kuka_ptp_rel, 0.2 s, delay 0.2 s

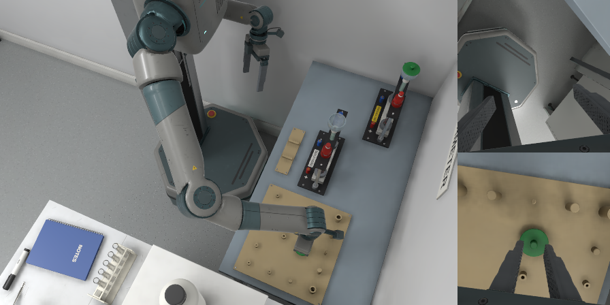R joints 56 48 -83 72 74 -66 26, 617 -424 820, -1 1 -100, 0 -100 -1, 34. L joints -34 5 -8 138 -158 98 -121, 200 116 837, 3 -39 -92, 71 -64 29, 128. Torso joints 884. Base. Camera 635 -850 2309, -24 38 -89, 91 41 -6

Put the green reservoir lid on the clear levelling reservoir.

R: PTP_REL {A1 0.05, A2 -0.09, A3 0.00, A4 0.06, A5 -0.05, A6 -0.08, A7 0.15}
